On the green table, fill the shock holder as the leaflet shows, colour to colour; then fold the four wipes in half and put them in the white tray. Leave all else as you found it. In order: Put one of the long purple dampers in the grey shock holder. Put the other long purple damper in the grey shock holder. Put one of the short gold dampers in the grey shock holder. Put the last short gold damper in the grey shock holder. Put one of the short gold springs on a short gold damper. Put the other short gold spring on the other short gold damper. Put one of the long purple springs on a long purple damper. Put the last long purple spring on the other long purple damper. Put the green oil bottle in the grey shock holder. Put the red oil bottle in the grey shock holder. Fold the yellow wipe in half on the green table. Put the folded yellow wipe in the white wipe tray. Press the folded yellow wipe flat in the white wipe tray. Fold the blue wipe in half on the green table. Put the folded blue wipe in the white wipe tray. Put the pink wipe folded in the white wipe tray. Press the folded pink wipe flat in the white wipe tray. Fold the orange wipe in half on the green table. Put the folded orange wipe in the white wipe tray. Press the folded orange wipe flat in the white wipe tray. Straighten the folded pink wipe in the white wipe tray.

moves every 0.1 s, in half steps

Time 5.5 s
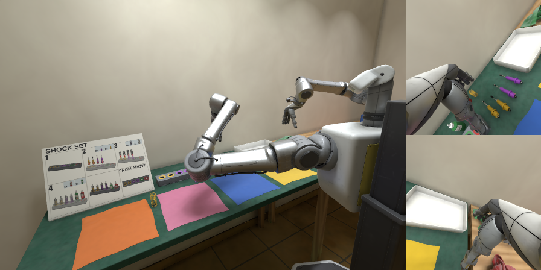C515 R632562536500600500494500600104t509490633i525612635m507613635r489613631e721518510 L520568506500600500506500400104t509510633i525388635m507387635r489387631e492572418

R503498498 L503498498
hold
R502494499
R502490499e497494502 Le502498499
R502488499e498490501 L500498497
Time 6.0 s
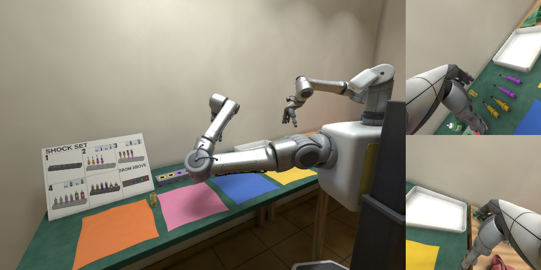C515 R632560536500600500494500600104t509490633i525612635m507613635r489613631e721517510 L520567506500600500506500400104t509510633i525388635m507387635r489387631e493572418

R503486498e498488501 Le500498497
R503482498e498486501 Le500498497
R502478496e498482501 Le502496496
R500476497e497480502 Le502496496
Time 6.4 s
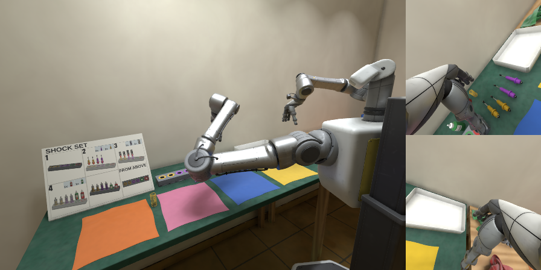C515 R632556536500600500494500600104t509490633i525612635m507613635r489613631e721514510 L520568506500600500506500400104t509510633i525388635m507387635r489387631e493571417

R502474499e497476502 Le504494495
R503472498e498474501 L502500499e504494495
R503468498e498472501 Le504492492
R502464499e498468501 Le506492491
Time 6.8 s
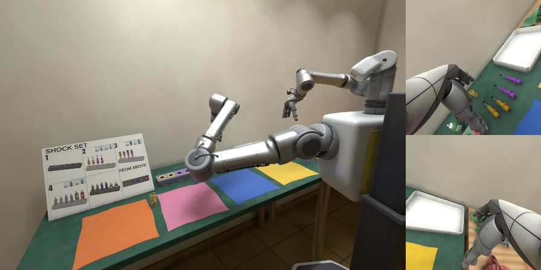C515 R632550536500600500494500600104t509490633i525612635m507613635r489613631e721508510 L520568506500600500506500400104t509510633i525388635m507387635r489387631e494570415

R502462499e498466501 Le506490491
R503462498e498466501 Le506490491
R503458498e498464501 Le507490490
R503456498e498460501 L503498498e507488490
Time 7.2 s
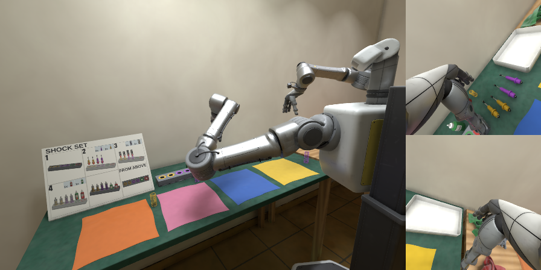C515 R632541536500600500494500600104t509490633i525612635m507613635r489613631e721499510 L520568506500600500506500400104t509510633i525388635m507387635r489387631e495567413

R503456498e497460502 Le509488489
R500456497e497460502 Le509486489
R500456497e496458501 Le509486489
R503454498e497458500 Le509486489
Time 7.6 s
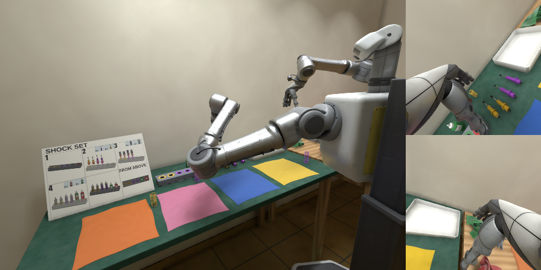C515 R632532536500600500494500600104t509490633i525612635m507613635r489613631e721490510 L520568506500600500506500400104t509510633i525388635m507387635r489387631e497564410

R503452498e498460501 Le509486489
R503452498e498460501 Le510484490
R503454498e498460501 Le512484489
R503454498e498458501 Le512484489
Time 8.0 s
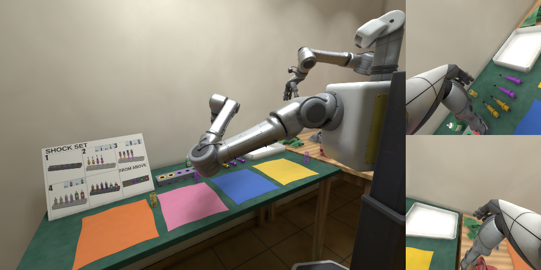C515 R632521536500600500494500600104t509490633i525612635m507613635r489613631e721480510 L520568506500600500506500400104t509510633i525388635m507387635r489387631e499561407

R502458499e498460501 Le512482489
R502458499e498460501 Le512482489
R503456498e498460501 Le512482489
R503456498e498460501 Le513482491
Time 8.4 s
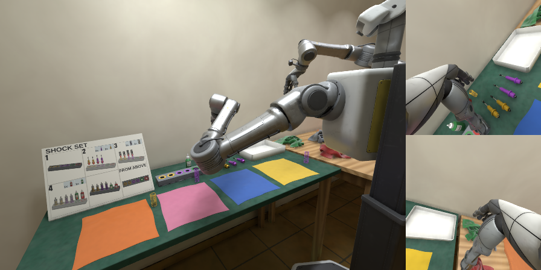C515 R632512536500600500494500600104t509490633i525612635m507613635r489613631e721471510 L520568506500600500506500400104t509510633i525388635m507387635r489387631e502557404

R503460498e497462502 Le513482491
R502462496e497462502 Le513482491
R502462496e497464502 Le513482491
R502464499e497466502 Le514480492
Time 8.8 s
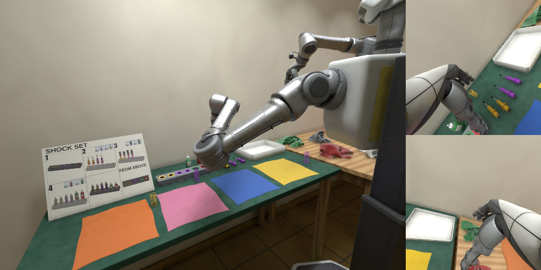C515 R632504536500600500494500600104t509490633i525612635m507613635r489613631e721462510 L520568506500600500506500400104t509510633i525388635m507387635r489387631e505553401

R503468498e500468503 Le512482493
R503470498e498472501 L503496498e511484495
R503472498e498476501 L503496498e509488496
R502474499e498478501 Le506490498
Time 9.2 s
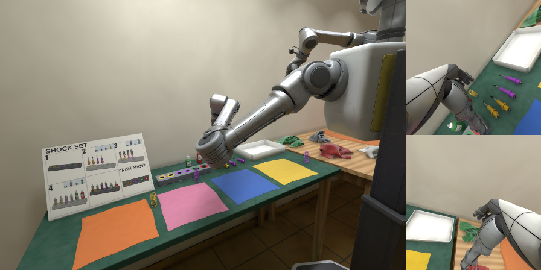C515 R632498536500600500494500600104t509490633i525612635m507613635r489613631e721455510 L520568506500600500506500400104t509510633i525388635m507387635r489387631e507549400

R503478498e498482501 Le506490498
R503482498e498486501
R503484498e498488501
R503488498
